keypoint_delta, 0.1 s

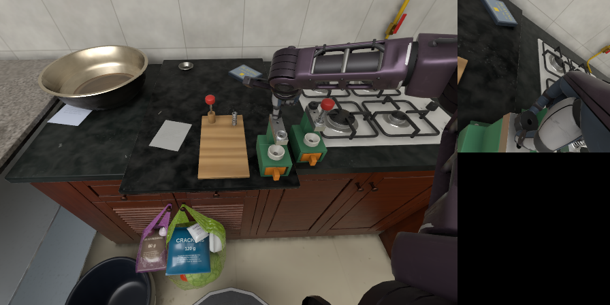R 139 374 461, 1 100 0, 40 0 92, 13, tips 14 21 105, 13 56 105, 5 37 53, -9 36 47, -18 35 43. Base. Head -11 50. Camera 541, 0 77 64, 100 0 0

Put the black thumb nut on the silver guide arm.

R501499500498501495501501503t500496500i500503500m500500500r500499500l501499501 B500500500
